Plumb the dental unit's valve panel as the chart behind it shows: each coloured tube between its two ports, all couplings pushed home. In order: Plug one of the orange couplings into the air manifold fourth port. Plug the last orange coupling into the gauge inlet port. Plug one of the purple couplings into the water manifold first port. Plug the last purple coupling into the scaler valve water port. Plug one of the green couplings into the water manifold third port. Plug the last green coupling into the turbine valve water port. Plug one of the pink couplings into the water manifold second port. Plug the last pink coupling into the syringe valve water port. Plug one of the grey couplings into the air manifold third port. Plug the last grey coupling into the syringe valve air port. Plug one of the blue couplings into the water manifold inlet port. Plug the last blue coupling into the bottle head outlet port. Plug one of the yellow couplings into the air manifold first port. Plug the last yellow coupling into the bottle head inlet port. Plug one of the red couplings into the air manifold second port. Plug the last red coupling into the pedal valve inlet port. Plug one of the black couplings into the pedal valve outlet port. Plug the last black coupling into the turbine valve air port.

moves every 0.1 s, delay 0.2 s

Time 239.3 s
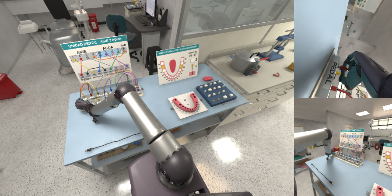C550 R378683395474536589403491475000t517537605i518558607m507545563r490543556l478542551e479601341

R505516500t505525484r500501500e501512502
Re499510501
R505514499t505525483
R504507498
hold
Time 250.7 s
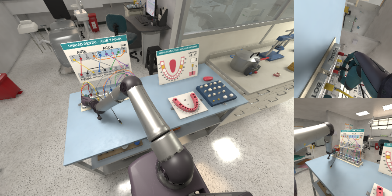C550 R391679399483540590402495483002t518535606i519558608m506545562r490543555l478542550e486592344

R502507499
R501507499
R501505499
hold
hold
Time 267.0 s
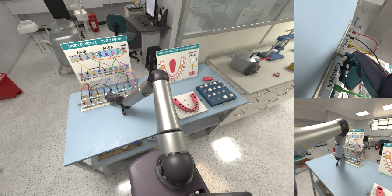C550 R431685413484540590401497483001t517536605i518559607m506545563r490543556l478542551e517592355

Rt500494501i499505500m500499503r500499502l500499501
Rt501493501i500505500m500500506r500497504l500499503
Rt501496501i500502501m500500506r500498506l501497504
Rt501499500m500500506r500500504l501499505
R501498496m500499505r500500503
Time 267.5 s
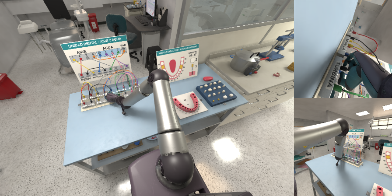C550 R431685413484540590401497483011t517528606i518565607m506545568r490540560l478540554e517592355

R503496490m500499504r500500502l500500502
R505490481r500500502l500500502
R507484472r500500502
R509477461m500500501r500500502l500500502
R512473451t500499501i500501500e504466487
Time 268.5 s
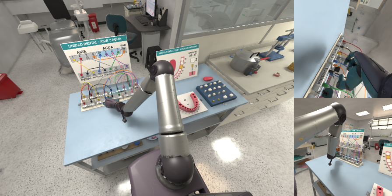C550 R438672386483540590401497483024t517519607i517574608m506543574r490541565l478539559e520573348

R520486461
R516489469
R513491476
R509494484
hold
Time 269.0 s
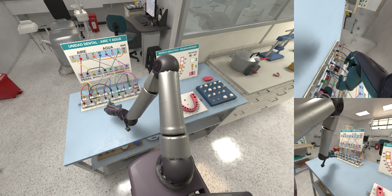C550 R446666371483540590401497483024t517519606i517574608m506543574r490541565l478539559e522566343

hold
hold
R501500499
hold
hold
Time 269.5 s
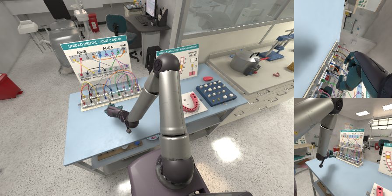C550 R447665369484539590401497483024t517519606i517574608m506543574r490541565l478539559e522565343

hold
hold
hold
hold
hold
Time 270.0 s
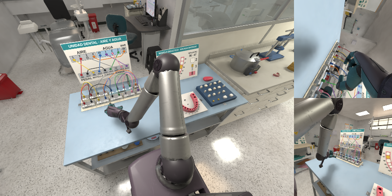C550 R447666369484540590401497483024t517519606i517574608m506543574r490541565l478539559e522565343

done
